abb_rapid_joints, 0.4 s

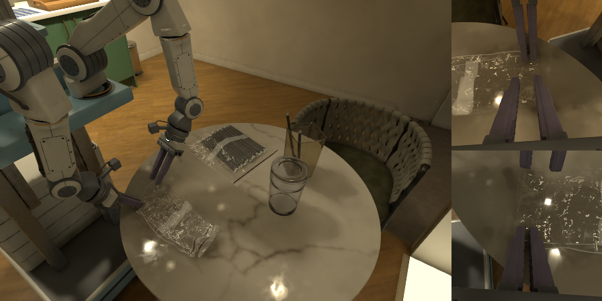R joints -23 58 135 137 44 -16, 552 58 766, 12 56 -82, 98 -20 0, 6. L joints 15 49 125 57 41 8, 573 128 825, -13 -60 -79, -98 20 0, 20. Torso joints 713. Camera 1072 -223 1411, -43 63 -64, 83 56 0
T_ROB_R: MoveAbsJ [-23.5,58.2,135.0,137.4,44.1,-16.0], vmax, fine, tool0;
T_ROB_R: g_MoveTo 5.9;
T_ROB_L: MoveAbsJ [15.5,48.8,125.3,56.6,40.9,8.1], vmax, fine, tool0;
T_ROB_L: g_MoveTo 19.5;
Set_torso [713.4];

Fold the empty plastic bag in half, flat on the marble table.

T_ROB_R: MoveAbsJ [-23.5,58.4,134.9,137.5,43.9,-16.0], vmax, fine, tool0;
T_ROB_R: g_MoveTo 7.9;
T_ROB_L: MoveAbsJ [16.1,53.2,123.5,58.6,39.6,4.7], vmax, fine, tool0;
